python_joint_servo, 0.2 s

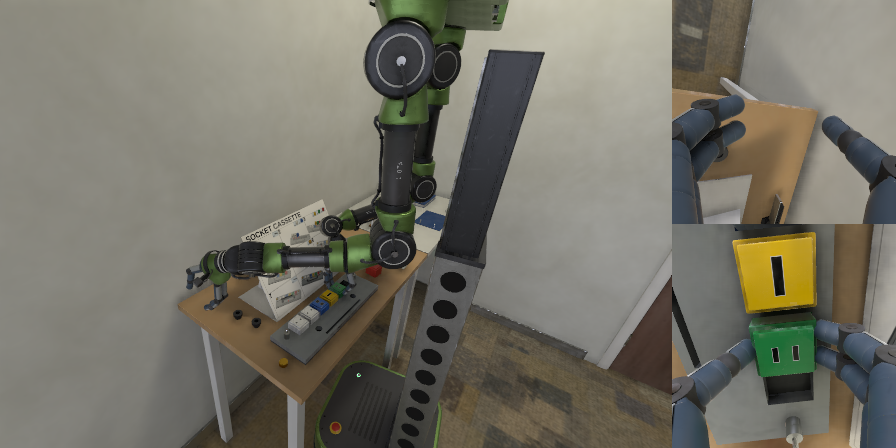R joints -43 -10 84 -149 95 -129, 239 5 845, 6 4 -100, 98 -20 5, 43, tips 0 -30 144, 12 31 146, -12 31 146. L joints 21 -13 95 46 -19 123, 520 355 962, 48 14 -87, 87 -1 48, 62, tips 0 40 145, 12 -39 146, -12 -39 147. Torso joints 834. Base. Camera -80 851 1568, 34 -82 -46, -91 -41 6
right.servo_j([-0.758, -0.167, 1.465, -2.599, 1.658, -2.258])
right.gripper.move(0.043)
right.move_thumb(0.000, -0.030, 0.144)
right.move_index(0.012, 0.031, 0.146)
right.move_middle(-0.012, 0.031, 0.146)
left.servo_j([0.365, -0.222, 1.666, 0.799, -0.340, 2.139])
left.gripper.move(0.062)
left.move_thumb(0.000, 0.040, 0.145)
left.move_index(0.012, -0.039, 0.146)
left.move_middle(-0.012, -0.039, 0.147)
torso.move(0.834)
base.move(0.000, 0.000, 0.000)

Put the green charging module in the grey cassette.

right.servo_j([-0.757, -0.167, 1.461, -2.600, 1.656, -2.262])
right.gripper.move(0.029)
right.move_thumb(0.000, -0.008, 0.137)
right.move_index(0.012, 0.011, 0.140)
right.move_middle(-0.012, 0.011, 0.140)
left.move_index(0.012, -0.040, 0.146)
left.move_middle(-0.012, -0.040, 0.147)
